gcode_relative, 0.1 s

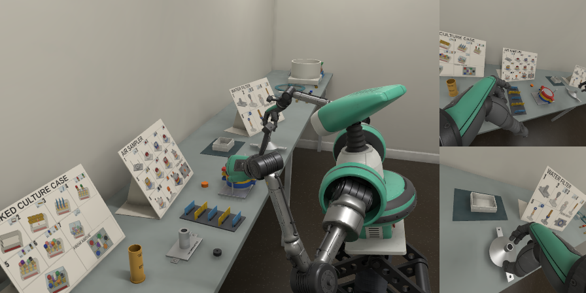R 520 -615 141, 2 10 -99, 76 -64 -5, 47, tips 15 16 124, 23 78 125, 6 78 126, -10 40 66, -21 39 60. L 378 294 317, -1 -82 -57, -100 1 0, 68, tips 15 9 124, 15 -103 125, 6 -44 74, -10 -40 66, -21 -39 60. Base. Camera 59 1373 828, 33 -87 -36, -94 -35 -1

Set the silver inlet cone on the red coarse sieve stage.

T1 G91 G1 X4.5 Y-8.4 Z-7.7 A-1.2 B0.5 C-0.8 S47.0
T2 G91 G1 X0.0 Y0.0 Z0.0 A0.0 B0.0 C0.0 S67.6
